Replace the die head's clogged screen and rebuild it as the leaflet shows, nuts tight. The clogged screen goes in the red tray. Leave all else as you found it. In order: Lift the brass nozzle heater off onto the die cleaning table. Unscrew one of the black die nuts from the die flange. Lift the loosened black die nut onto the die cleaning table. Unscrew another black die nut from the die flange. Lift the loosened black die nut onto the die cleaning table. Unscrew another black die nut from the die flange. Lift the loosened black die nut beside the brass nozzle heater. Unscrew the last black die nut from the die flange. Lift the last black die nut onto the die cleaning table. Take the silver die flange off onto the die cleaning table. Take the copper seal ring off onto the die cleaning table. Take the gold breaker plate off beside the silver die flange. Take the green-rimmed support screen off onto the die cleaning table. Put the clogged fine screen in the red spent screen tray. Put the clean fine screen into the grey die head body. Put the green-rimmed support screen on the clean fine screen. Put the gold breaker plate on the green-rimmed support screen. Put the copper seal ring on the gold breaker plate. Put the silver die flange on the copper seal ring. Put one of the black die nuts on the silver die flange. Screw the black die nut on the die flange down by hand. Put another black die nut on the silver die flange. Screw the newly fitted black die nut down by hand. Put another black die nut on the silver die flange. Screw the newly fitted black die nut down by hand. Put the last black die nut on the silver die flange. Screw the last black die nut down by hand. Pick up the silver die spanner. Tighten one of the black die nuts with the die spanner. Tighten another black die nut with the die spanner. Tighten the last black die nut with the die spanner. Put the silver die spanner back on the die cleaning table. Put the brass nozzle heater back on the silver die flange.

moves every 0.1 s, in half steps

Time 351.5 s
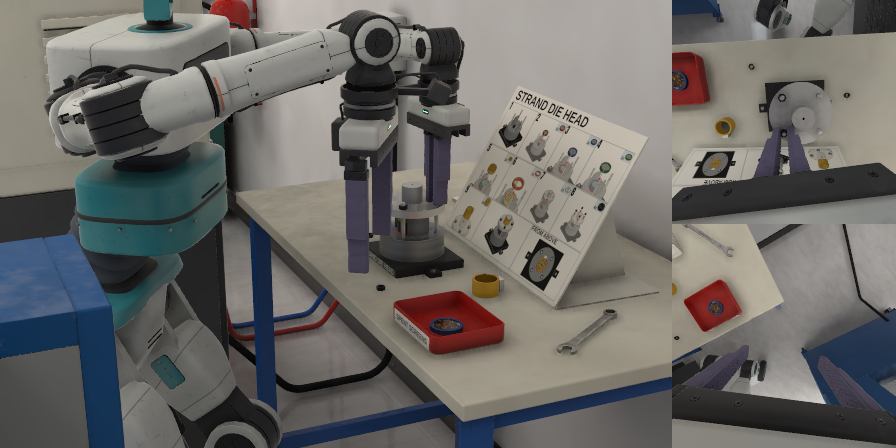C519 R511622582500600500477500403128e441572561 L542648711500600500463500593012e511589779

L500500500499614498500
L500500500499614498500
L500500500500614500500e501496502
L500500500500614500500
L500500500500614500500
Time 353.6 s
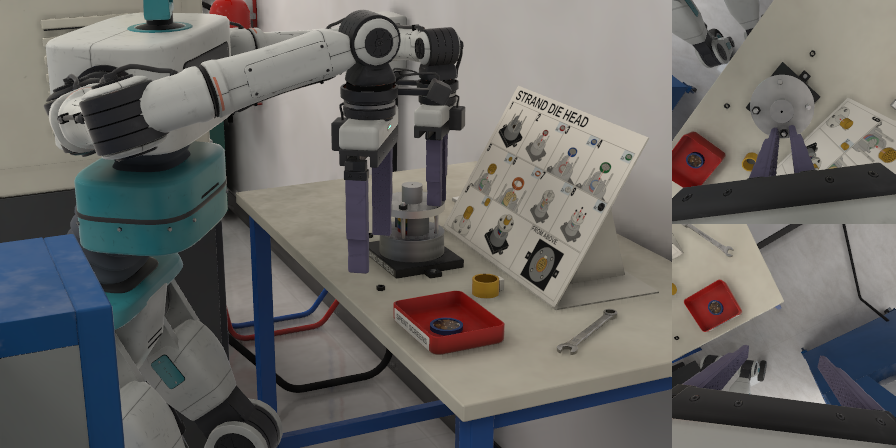C519 R511622582500600500477500403128e441572561 L542648711500600500521500598019e511589779

L500500500500386500500
L500500500500386500500e501494502
L500500500500386500500
L500500500500386500500
L500500500500386500500
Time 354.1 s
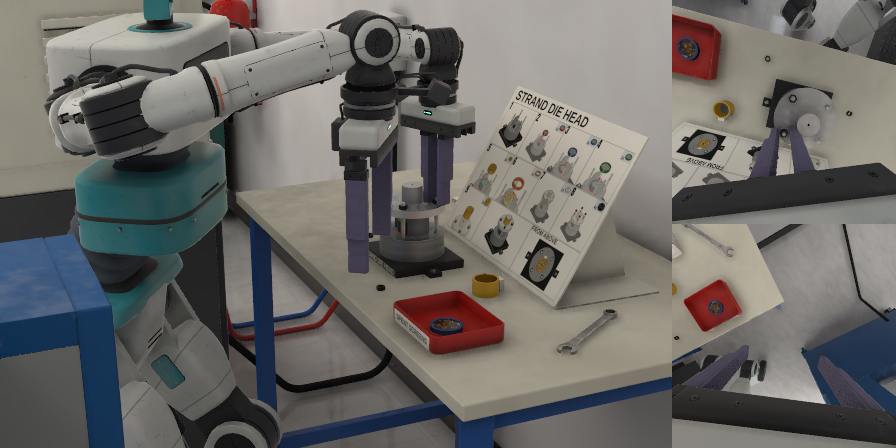C519 R511622582500600500477500403128e441572561 L542648711500600500423500564019e511589779

L500500500500386500500e502496499
L500500500500386500500
L500500500500386500500
L500500500500388500500
L500500500500388500500e502496499
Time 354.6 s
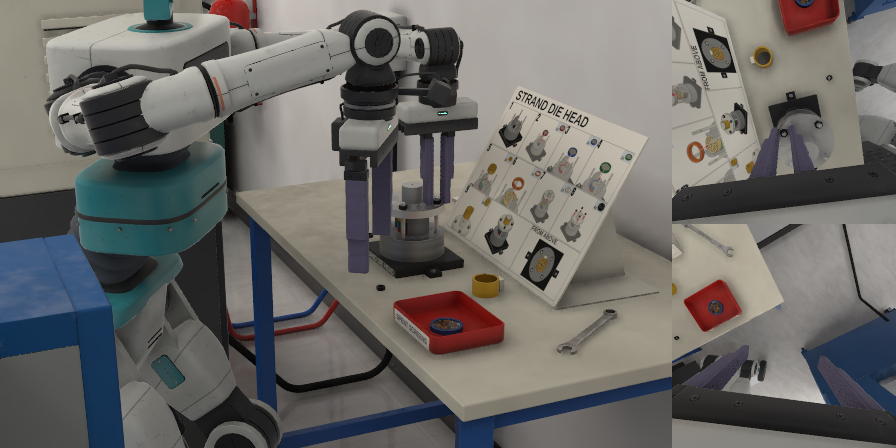C519 R511622582500600500477500403128e441572561 L542648711500600500408500461019e511589779

L500500500500386500500
L500500500500386500500
L500500500498386501500
L500500500498386501500e501496502
L500500500500386500500
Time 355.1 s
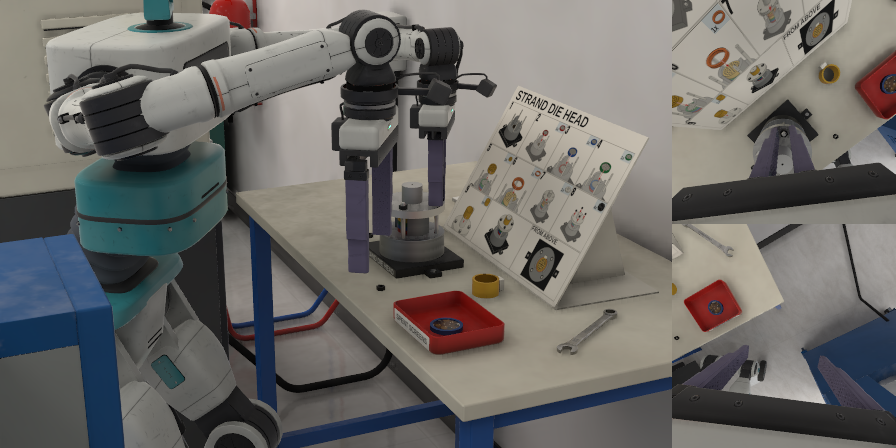C519 R511622582500600500477500403128e441572561 L542648711500600500492500400019e511589779

L500500500500386500500
L500500500500386500500
L500500500500386500500e502496499
L500500500498386501500
L500500500498412501500
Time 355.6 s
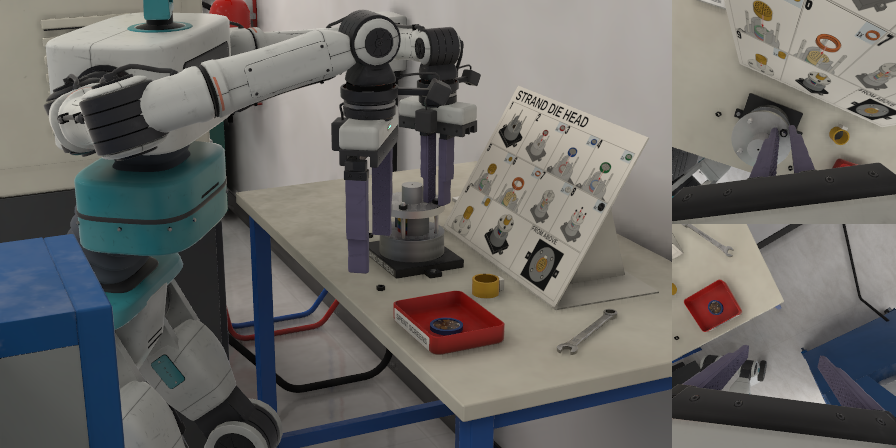C519 R511622582500600500477500403128e441572561 L542648711500600500583500445019e511589779

L500500500500460500500
L500500500
L500500500500500500500
hold
L500500500500500500481
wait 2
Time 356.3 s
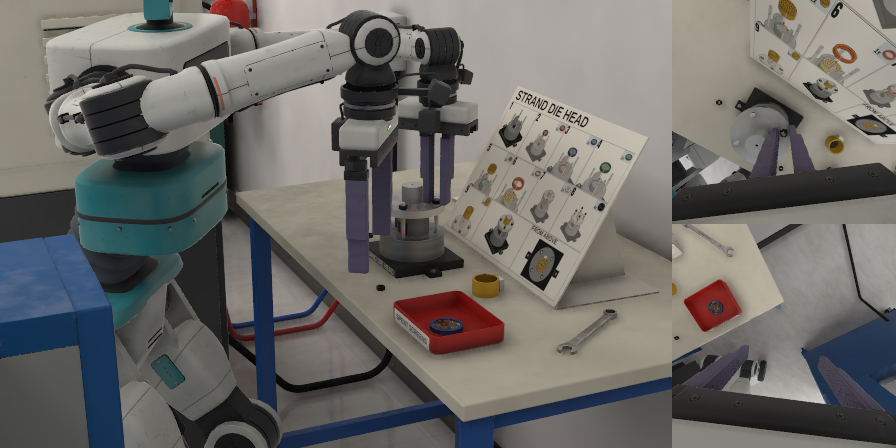C519 R511622582500600500477500403128e441572561 L542648711500600500589500453014e511589779

hold
hold
hold
L500500500500526500500
L500500500500572500500
L500500500500604500500e502496499
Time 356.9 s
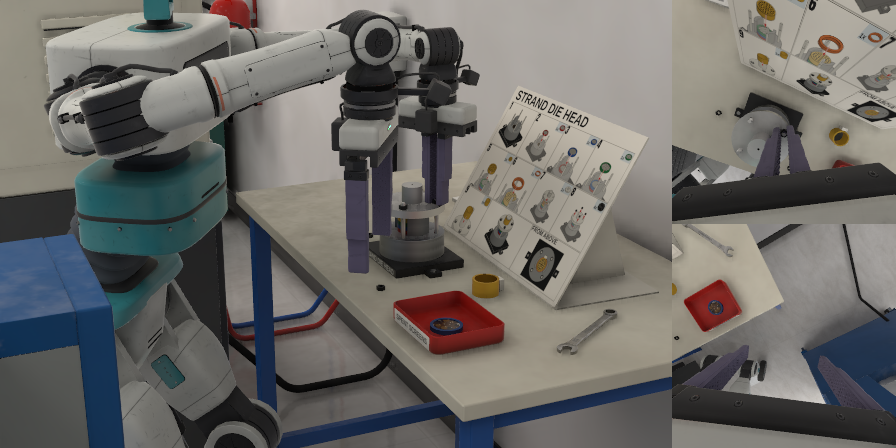C519 R511622582500600500477500403128e441572561 L542648711500600500574500432012e511589779

L500500500500612500500
L500500500500614500500
L500500500500614500500
L500500500500614500500e502496499
L500500500500614500500
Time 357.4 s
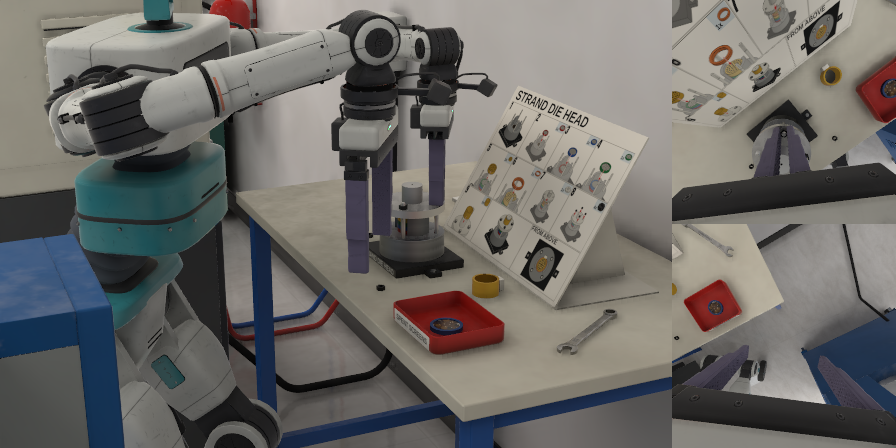C519 R511622582500600500477500403128e441572561 L542648711500600500474500403012e511589779

L500500500500614500500
L500500500500614500500
L500500500500614500500e501496502
L500500500502614499500
L500500500500614500500
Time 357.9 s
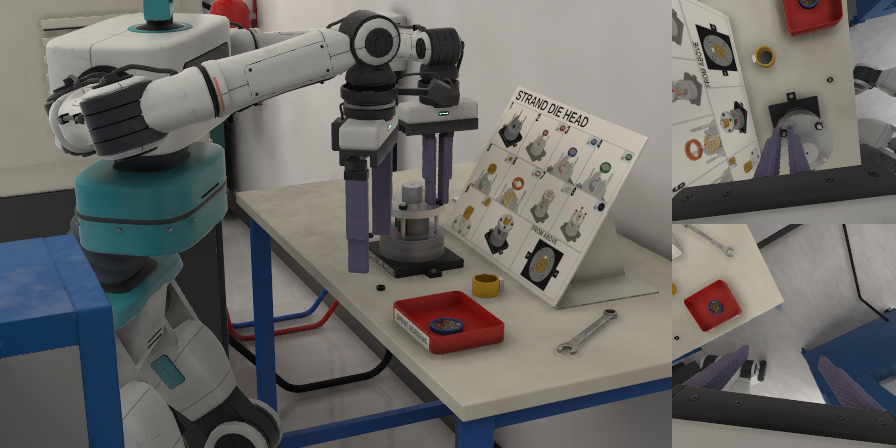C519 R511622582500600500477500403128e441572561 L542648711500600500402500479012e511589779

L500500500500614500500
L500500500500612500500e499496504
L500500500499614498500
L500500500500614500500
L500500500500614500500
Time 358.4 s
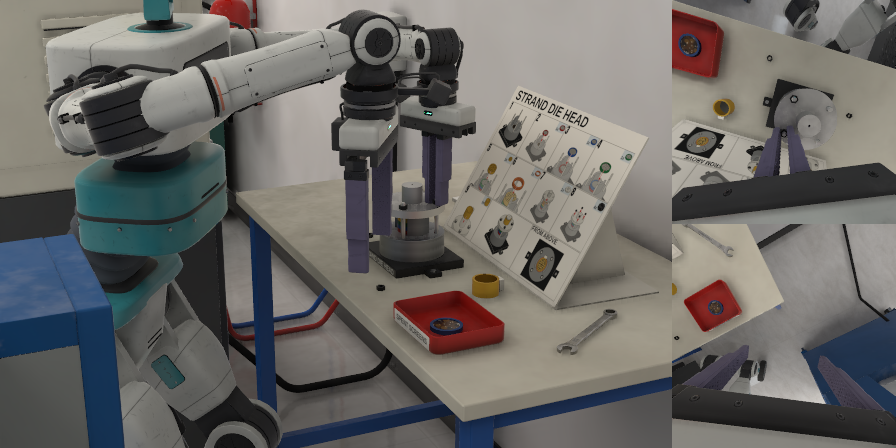C519 R511622582500600500477500403128e441572561 L542648711500600500436500577012e511589779

L500500500500614500500e501496502
L500500500500614500500
L500500500500614500500
L500500500500614500500
L500500500500614500500
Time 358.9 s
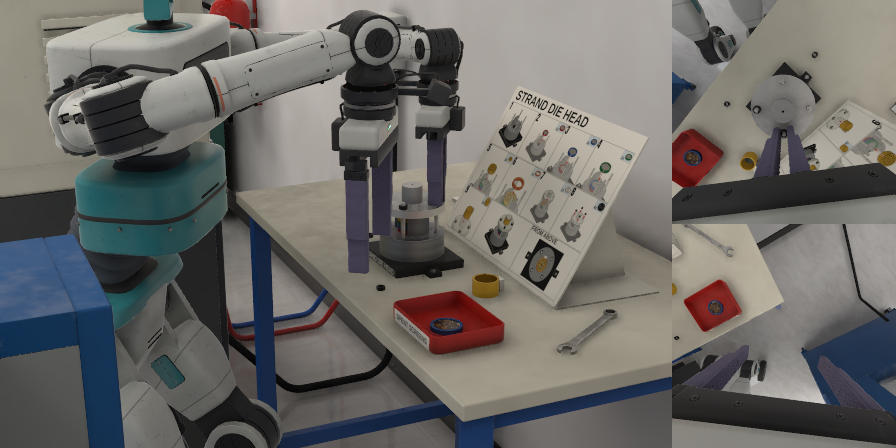C519 R511622582500600500477500403128e441572561 L542648711500600500539500592012e511589779

L500500500500614500500e499494504
L500500500500588500500
L500500500500540500500
hold
hold
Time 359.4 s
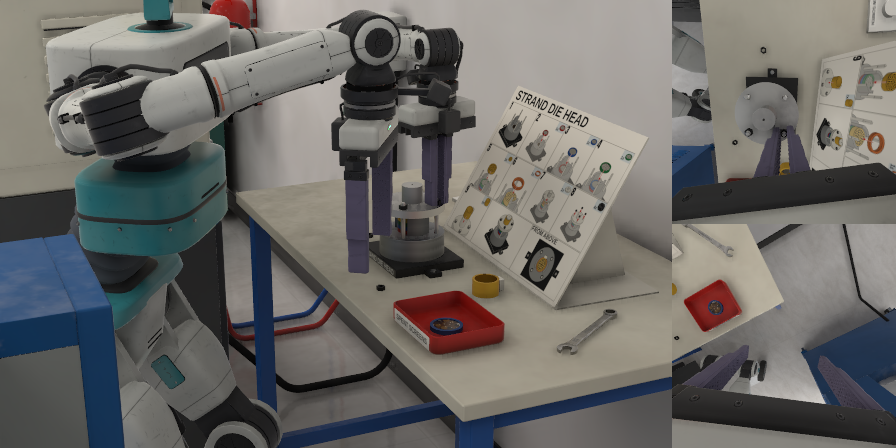C519 R511622582500600500477500403128e441572561 L542648711500600500585500553012e511589779

L500500500500500500510
L500500500500500500507
hold
hold
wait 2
L500500500500494500500
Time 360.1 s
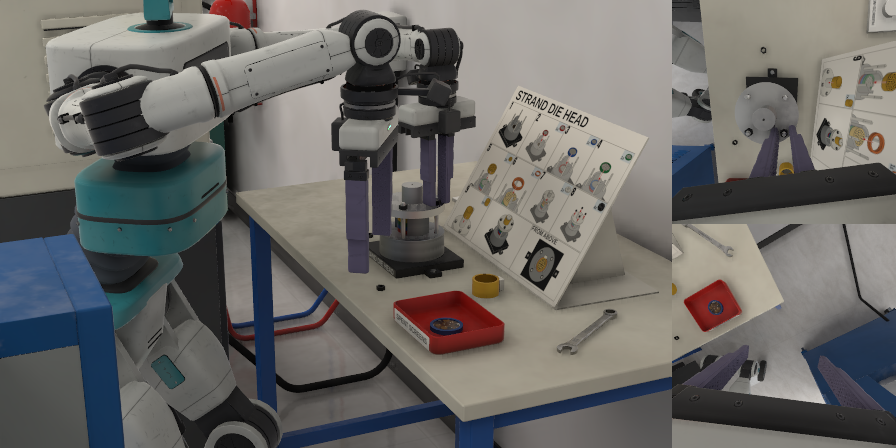C519 R511622582500600500477500403128e441572561 L542648711500600500584500554019e511589779

L500500500500458500500
L500500500500418500500
L500500500500400500500
L500500500500398500500e501496502
L500500500500398500500
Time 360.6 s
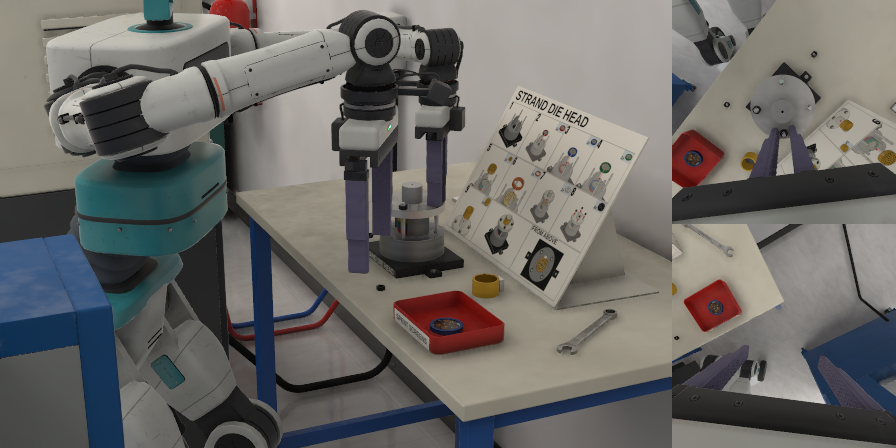C519 R511622582500600500477500403128e441572561 L542648711500600500520500598019e511589779

L500500500500398500500
L500500500500398500500
L500500500500398500500
L500500500500398500500e501494502
L500500500500396500500
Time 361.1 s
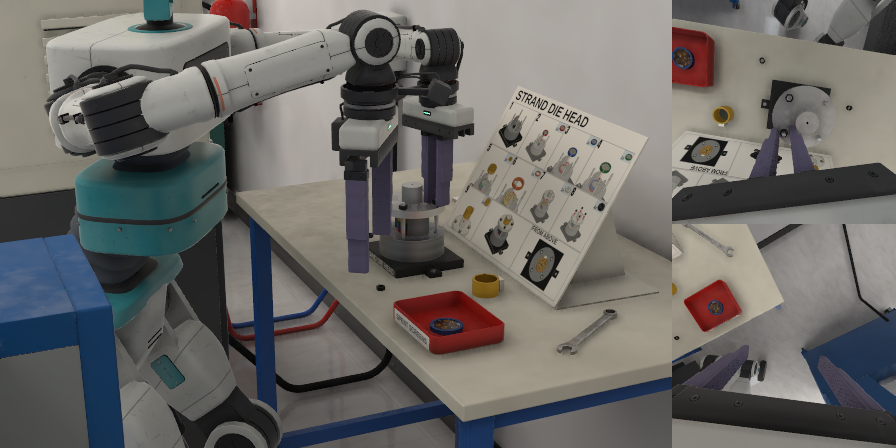C519 R511622582500600500477500403128e441572561 L542648711500600500429500571019e511589779

L500500500500396500500
L500502500500398500500
L500500500500398500500
L500500500500398500500e501494502
L500500500500398500500
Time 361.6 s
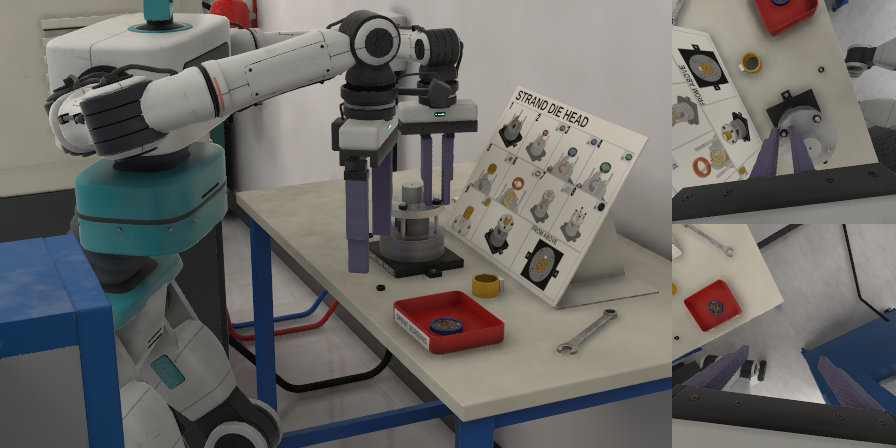C519 R511622582500600500477500403128e441572561 L542648711500600500402500480019e511589779

L500500500500406500500
L500500500500442500500
L500500500501480502500
hold
hold
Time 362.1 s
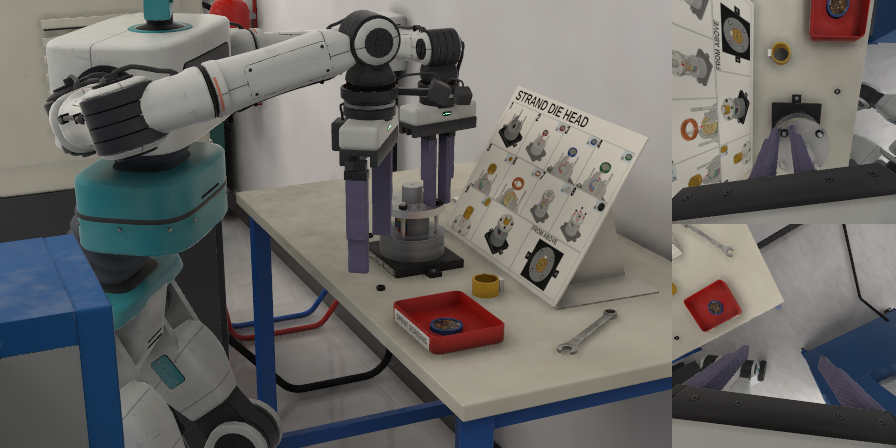C519 R511622582500600500477500403128e441572561 L542648711500600500415500447019e511589779

L500500500500500500481
hold
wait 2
L500500500
hold
L500500500500508500500
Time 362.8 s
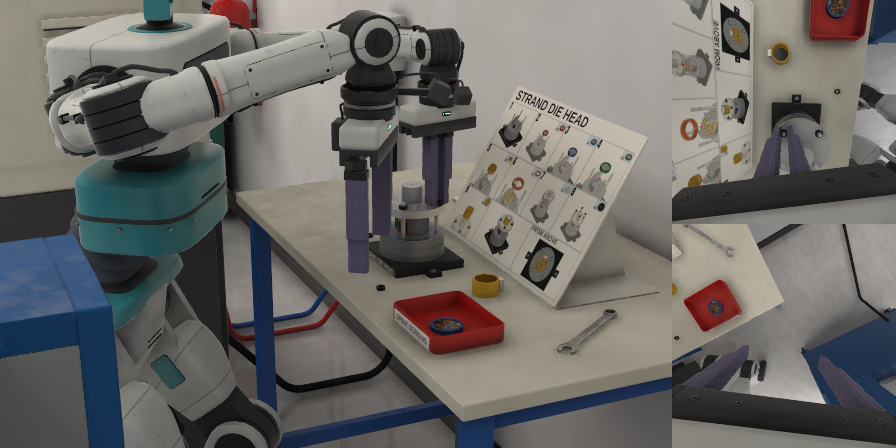C519 R511622582500600500477500403128e441572561 L542648711500600500415500447012e511589779

L500500500500550500500
L500500500499594498500
L500500500499614498500e499494504
L500500500500616500500
L500500500500616500500
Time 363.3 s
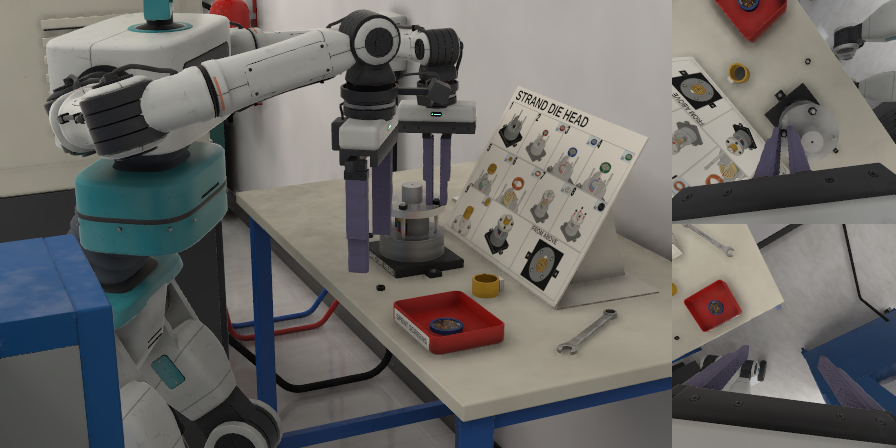C519 R511622582500600500477500403128e441572561 L542648711500600500403500526012e511589779

L500500500500618500500
L500500500500618500500
L500500500500616500500e501494502
L500500500500616500500
L500500500500616500500
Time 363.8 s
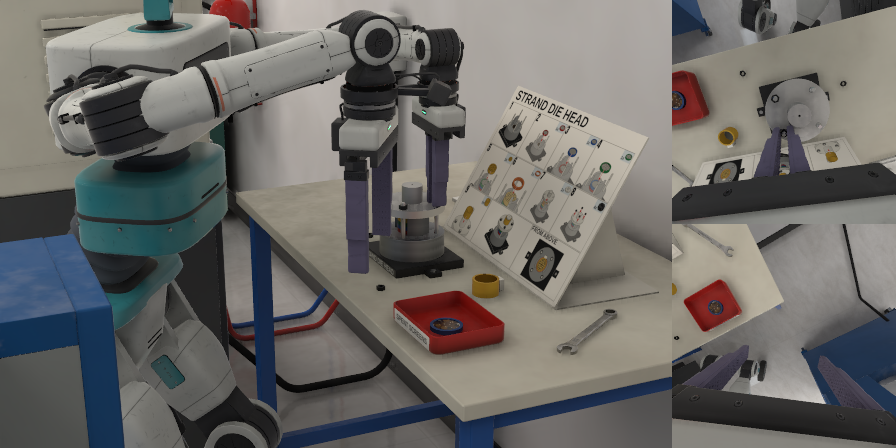C519 R511622582500600500477500403128e441572561 L542648711500600500481500598012e511589779

L500500500500618500500
L500500500500618500500
L500500500500616500500e501494502
L500500500500608500500
L500500500500568500500
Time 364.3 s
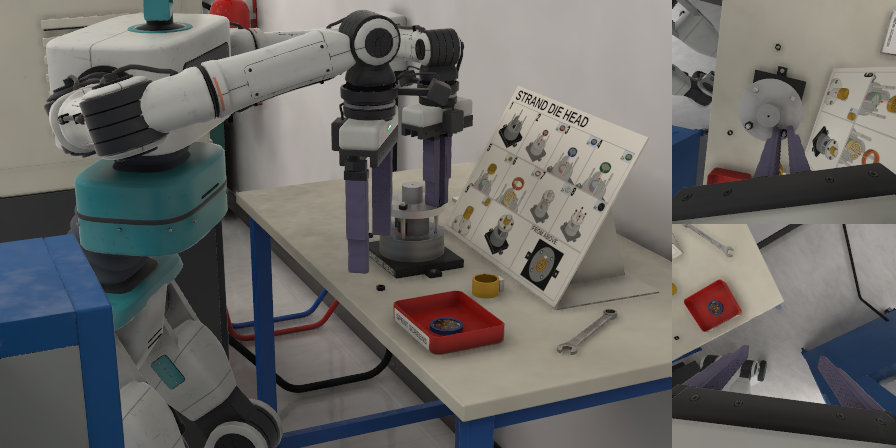C519 R511622582500600500477500403128e441572561 L542648711500600500579500562012e511589779

hold
hold
L500500500500500500500
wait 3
L500500500500500500510
L500500500500500500507
hold
hold
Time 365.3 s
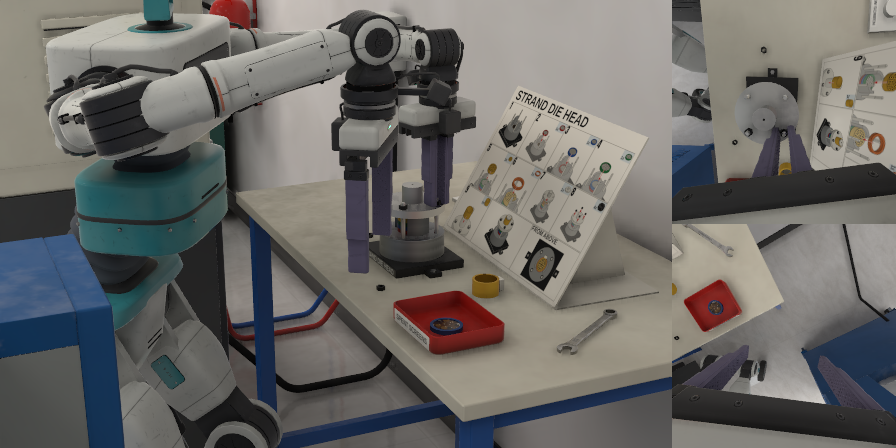C519 R511622582500600500477500403128e441572561 L542648711500600500585500553023e511589779

L500498500
L500480500
L500462500
L500458500500492500500
L497460503500480500500
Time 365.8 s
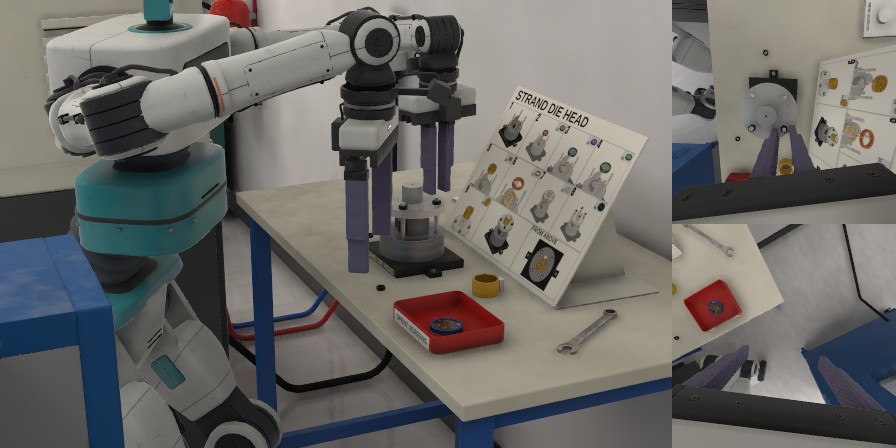C519 R511622582500600500477500403128e441572561 L542642711500600500583500556019e511586779

L485462518500456500500
L470468537500428500500
L452482558500410500500e468488561
L438494573501402502500e454494578
L433502579501398502500e445498581
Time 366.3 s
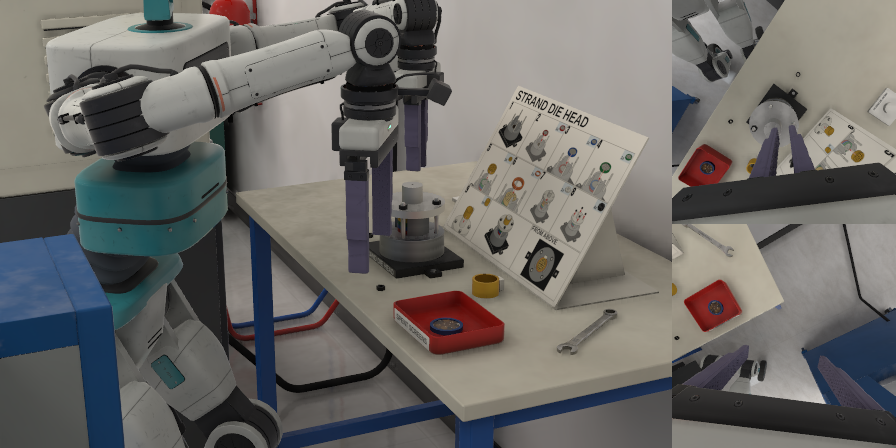C519 R511622582500600500477500403128e441572561 L531635723500600500529500596019e504584792

L437508578501398502500
L443518569501398502500
L448528559501396502500
L457542548501396502500
L466556538501396502500
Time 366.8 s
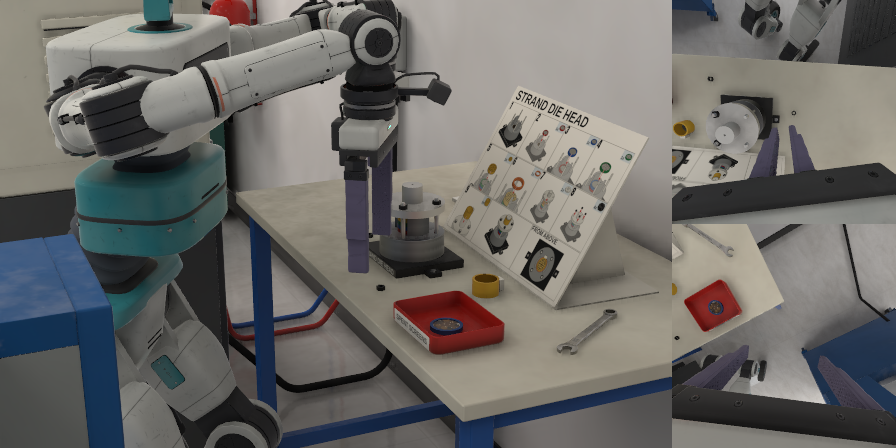C519 R511622582500600500477500403128e441573561 L517641741501600500436501577019e488586809

L478570528501398502500
L485580520501398502500e475514519
L492588509500400500500
L497588503500408500500
L500570500500430500500
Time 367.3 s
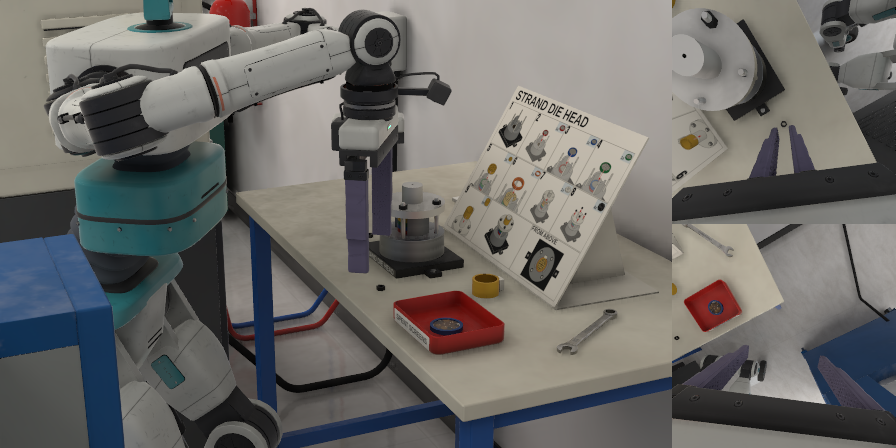C519 R511622582500600500477500403128e441572561 L513664745500600500400500492019e482592814

L500546500500454500500
L500524500500476500500
hold
hold
hold
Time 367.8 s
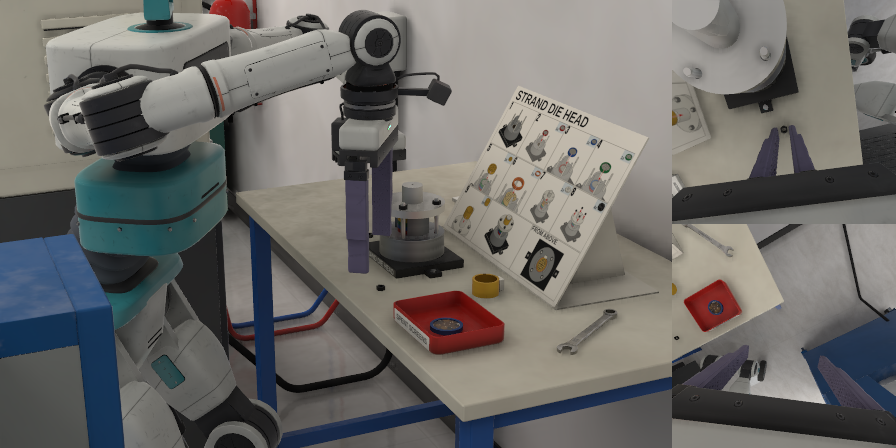C519 R511622582500600500477500403128e441572561 L513670745500600500404500471019e483594813

L500510500499496498500
L498520501499492498500
L499522503500494500500
L500518500
L502512499
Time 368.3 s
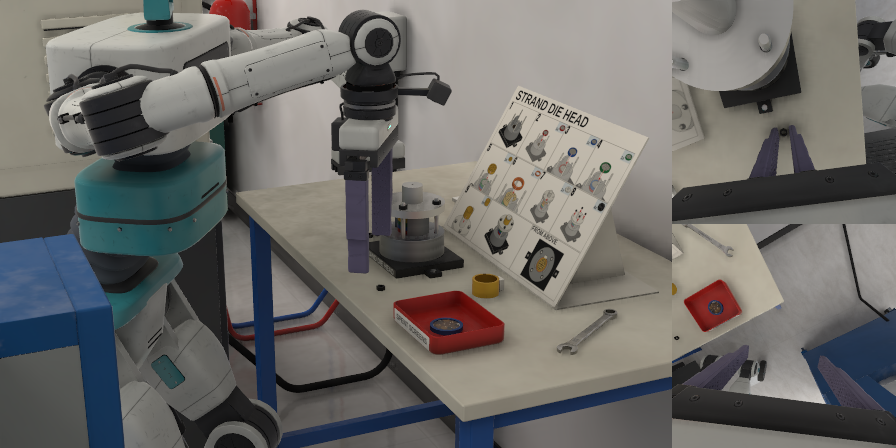C519 R511622582500600500477500403128e441572561 L513675745500600500406500467019e482595813

hold
hold
hold
L500500500500500500481
hold
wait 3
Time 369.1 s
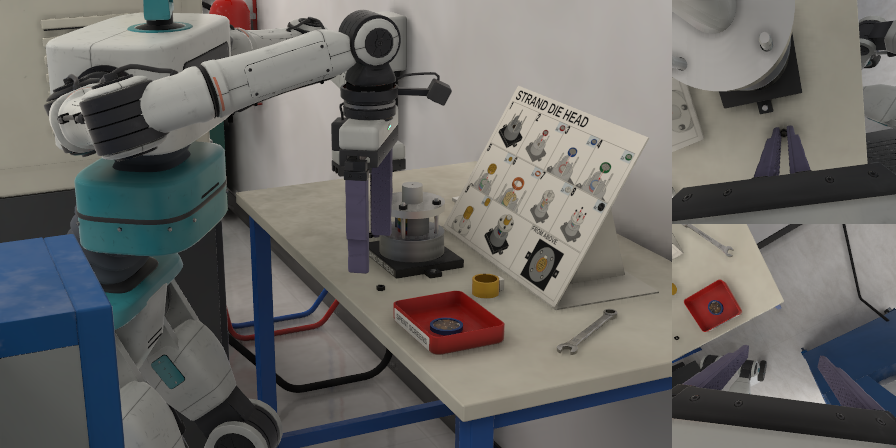C519 R511622582500600500477500403128e441572561 L513675746500600500406500467012e483595813

hold
L500490500500498500500
L500476500500496500500
L500462500500482500500
L500450500500456500500
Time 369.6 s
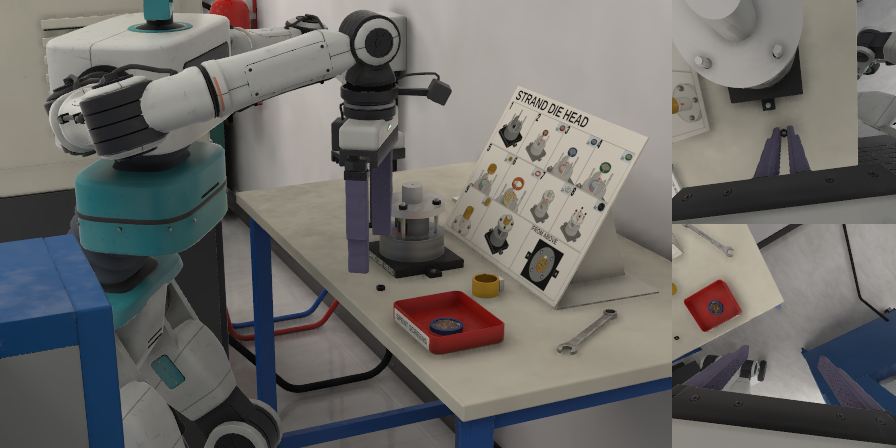C519 R511622582500600500477500403128e441572561 L513669745501600500410500456012e482594814

L500434500500432500500
L500420500501412502500e503476501
L501416497501402502500e508476497
L506418494501400502500e514480491
L511426490501400502500e518478486
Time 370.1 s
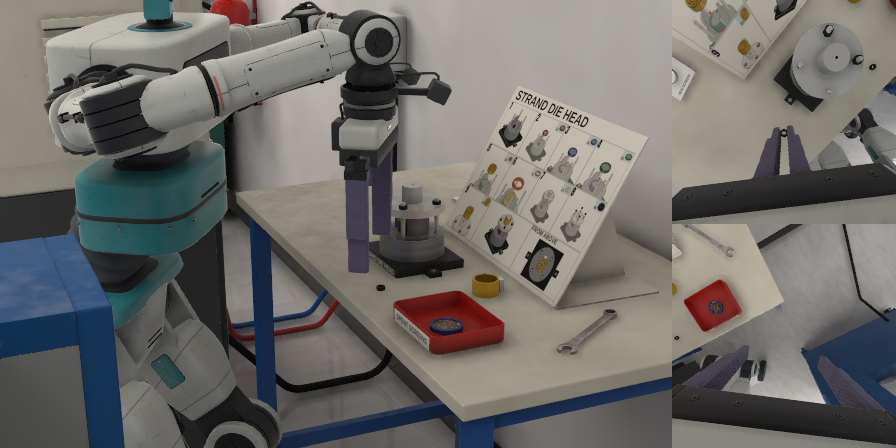C519 R511622582500600500477500403128e441572561 L514647745500600500475500403012e483588813

L518436486500400500500
L526446477500400500500
L536456467500400500500
L548472459500400500500
L560486451500398500500e549484452
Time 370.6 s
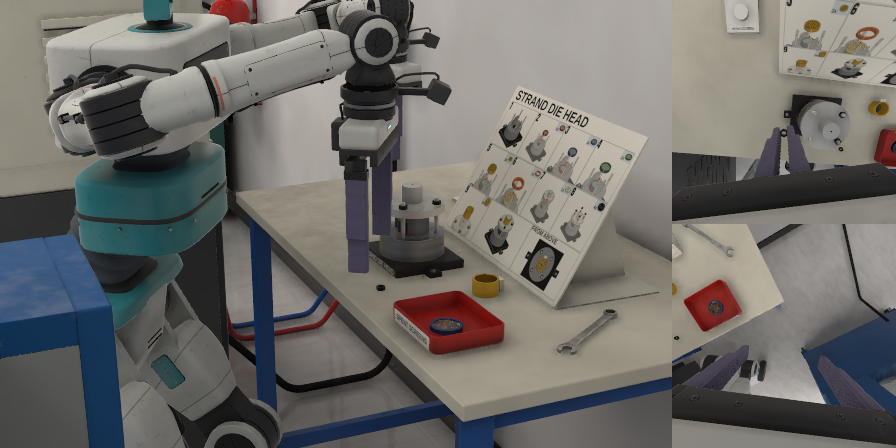C519 R511622582500600500477500403128e441572561 L524635736499600501565501424012e494584805

L563500448500398500500e549488446
L560508446499400498500e542490448
L546520460499414498500
L525532479499434496500
L508538493499458496500
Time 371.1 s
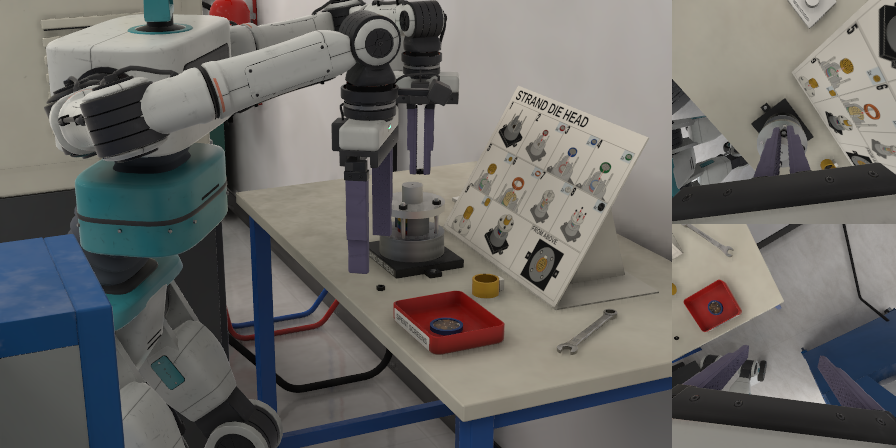C519 R511622582500600500477500403128e441573561 L535640726500600500600500493012e503582793

L501538497499482498500
L502528499
hold
hold
hold
L500502500
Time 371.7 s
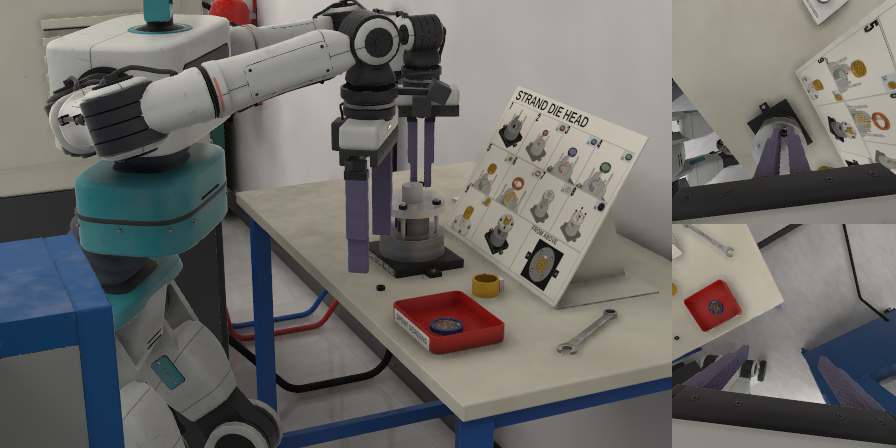C519 R511622582500600500477500403128e441573561 L536644726500600500600500497012e503584793

L500506500500498500500
L500512500
L500514500
hold
hold
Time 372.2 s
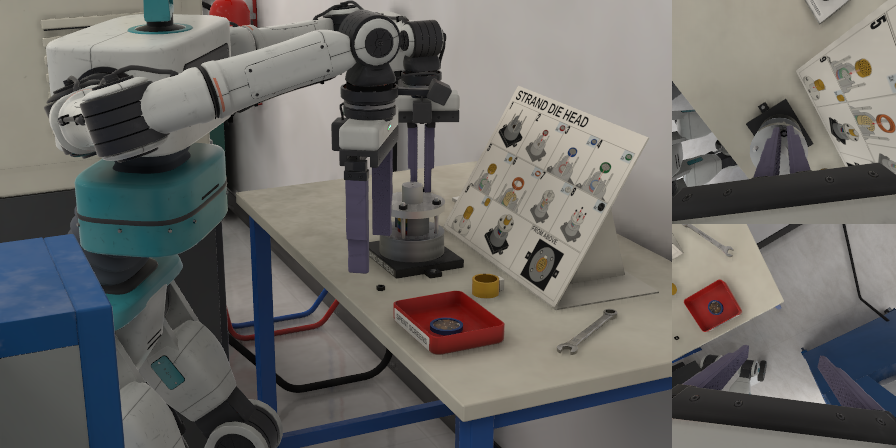C519 R511622582500600500477500403128e441573561 L536647726500600500600500498012e503586793

L500500500
hold
L500500500500508500500
L500500500500550500500
L500500500500592500500
L500500500500610500500e500498500
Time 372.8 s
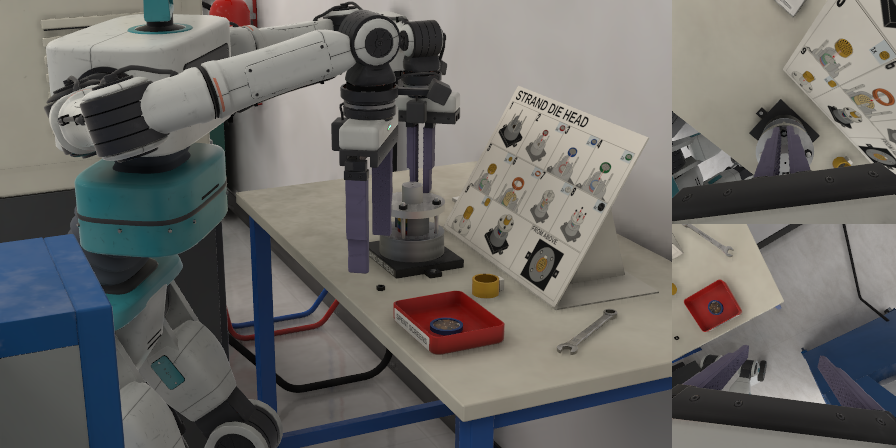C519 R511622582500600500477500403128e441573561 L536647726500600500593500462012e503586793

L501500502500612500500
L501500502500612500500
L500500500501614502500
L500500500500614500500e501500497
L500500500500614500500
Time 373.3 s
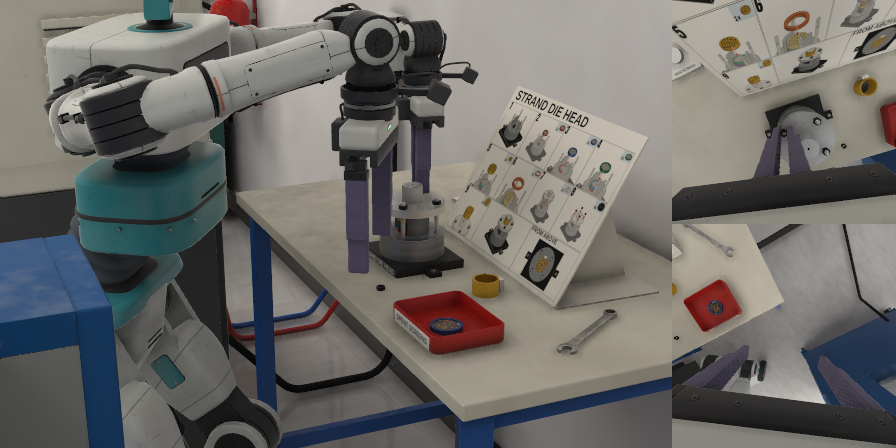C519 R511622582500600500477500403128e441572561 L536647726500600500510500400012e503587793

L500500500500614500500
L500500500500614500500e500500500
L500500500500614500500
L500500500500614500500
L500500500500614500500
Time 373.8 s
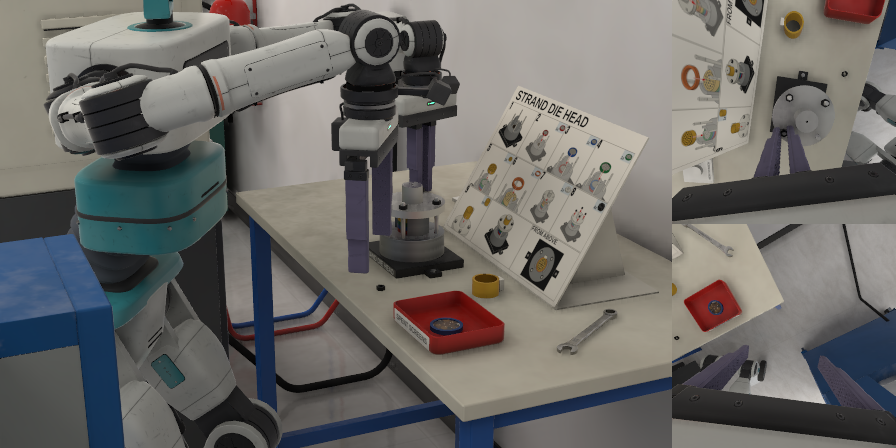C519 R511622582500600500477500403128e441572561 L536647726500600500416500446012e503587793

L500500500499614498500e498496501
L500500500499612498500
L500500500500612500500
L500500500500614500500
L500500500500614500500e500500500
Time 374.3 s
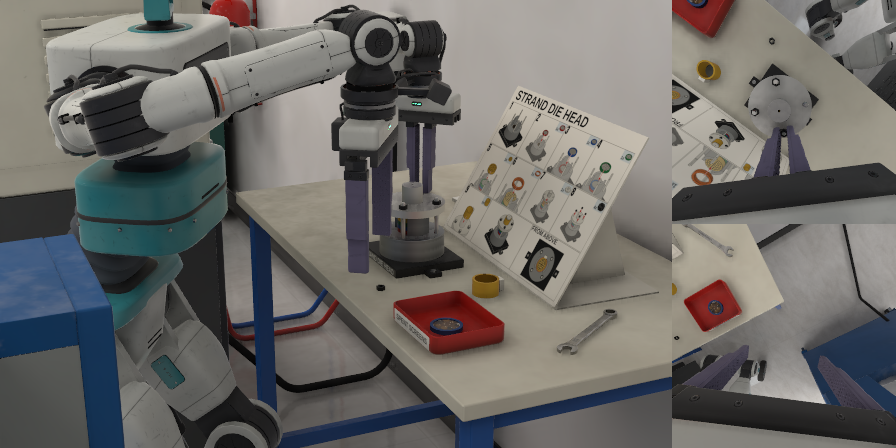C519 R511622582500600500477500403128e441572561 L536647726500600500413500549012e503588793

L500500500500614500500
L500500500500614500500
L500500500500614500500e498496501
L500500500500614500500
L500500500500614500500
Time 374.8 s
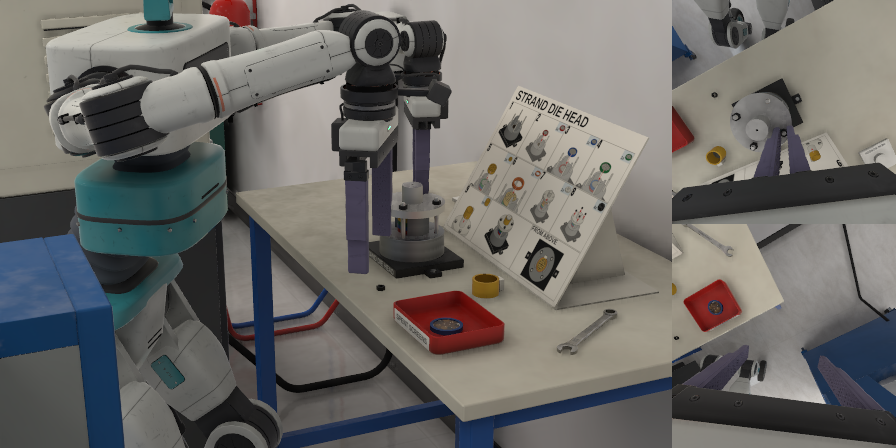C519 R511622582500600500477500403128e441573561 L536647726500600500503500600012e504587793

L500500500500614500500
L500500500500614500500
L500500500500606500500e497496503
L500500500500566500500
hold
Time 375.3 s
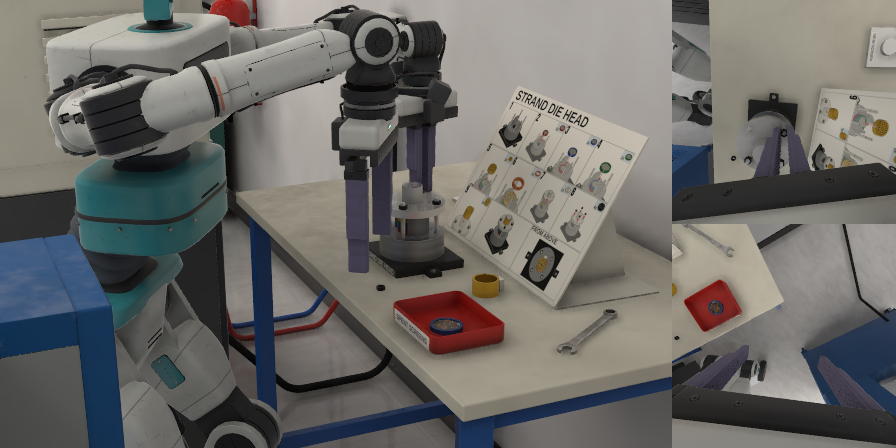C519 R511622582500600500477500403128e441572561 L536647726500600500582500557012e504588793

hold
L500500500500500500500
hold
L500500500500500500510
L500500500500500500507
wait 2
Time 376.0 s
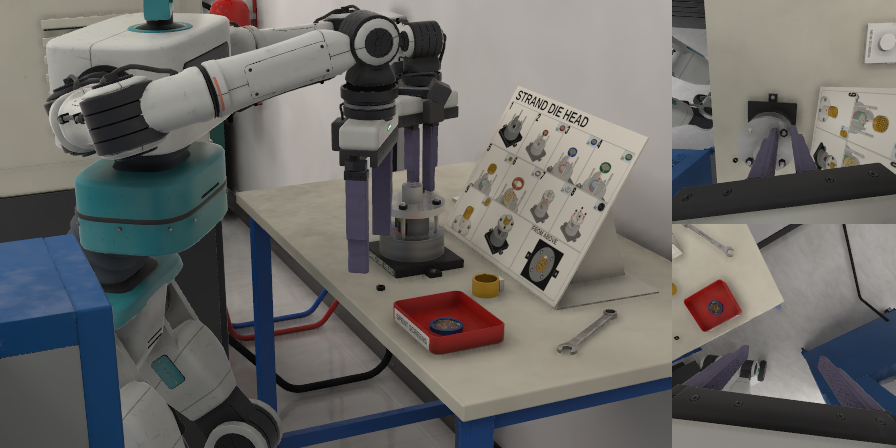C519 R511622582500600500477500403128e441572561 L536647726500600500583500555022e504588793

L500500500500492500500
L500500500500452500500
L500500500500410500500
L500500500500390500500
L500500500500386500500e497494503
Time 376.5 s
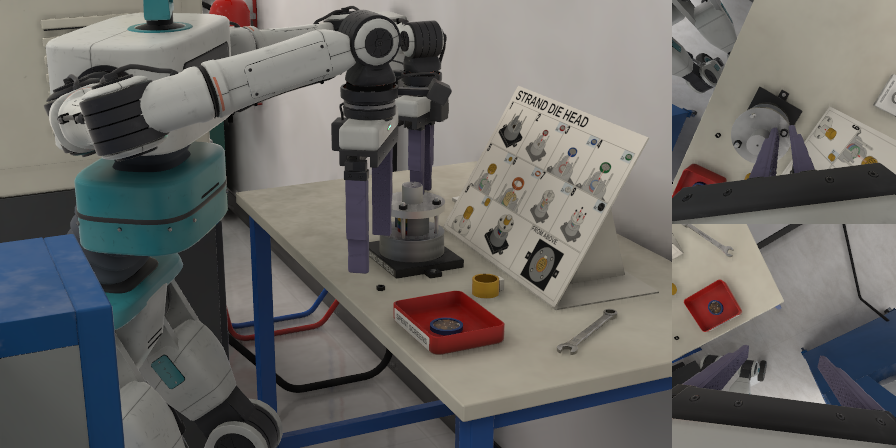C519 R511622582500600500477500403128e441572561 L536647726500600500539500592019e504588793

L500500500500386500500
L500500500500386500500
L500500500500386500500
L500500500500386500500
L500500500500386500500e499496503
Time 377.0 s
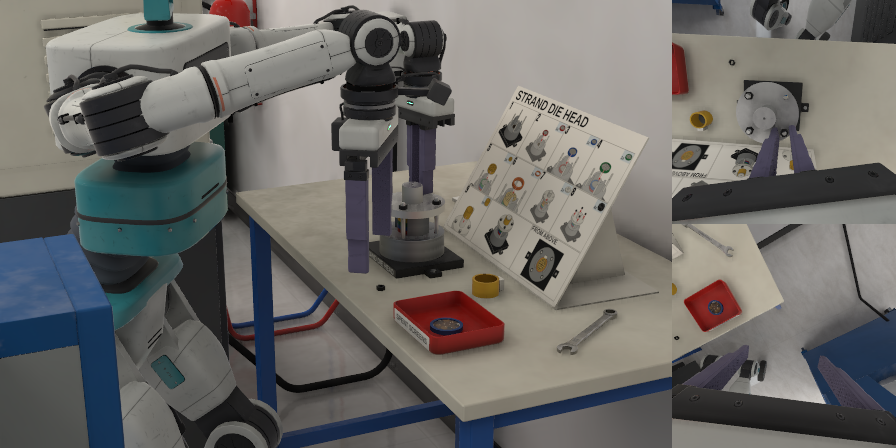C519 R511622582500600500477500403128e441572561 L536647726500600500436500577019e503588793

L500500500500386500500
L500500500500386500500
Re498502501 L500500500500388500500e500496500
L500500500500388500500
L500500500500386500500
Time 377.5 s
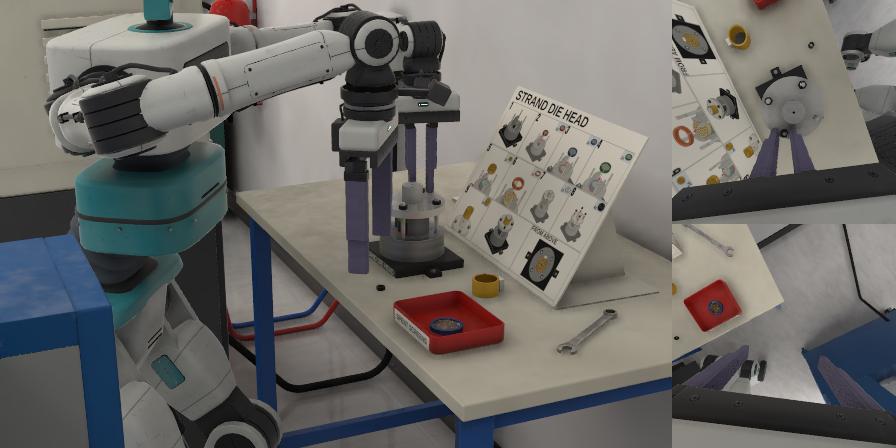C519 R511622582500600500477500403128e441572561 L536647726500600500402500480019e503587793

L500500500500386500500
L500500500501386502500e500496500
L500500500501386502500
L500500500500386500500
L500500500500386500500e499498503
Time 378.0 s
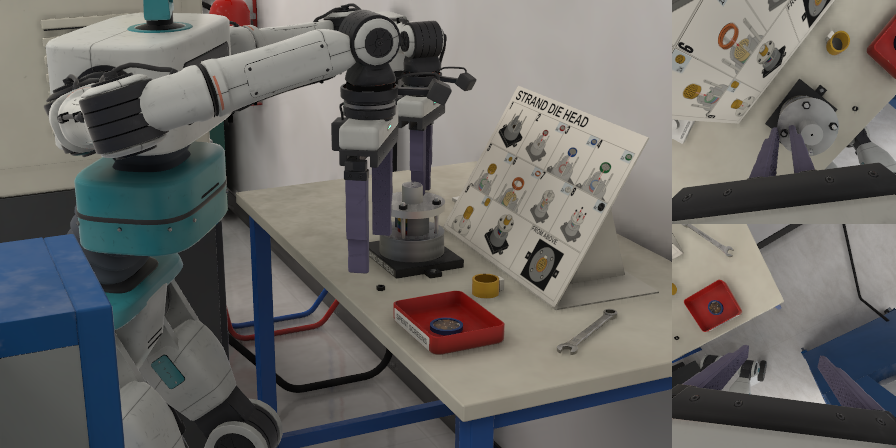C519 R511622582500600500477500403128e441572561 L536647726500600500473500404019e504587793

Re502504499 L500500500500386500500
L500500500500386500500
Re500504500 L500500500500386500500e499494503
L500500500500386500500
L500500500500394500500
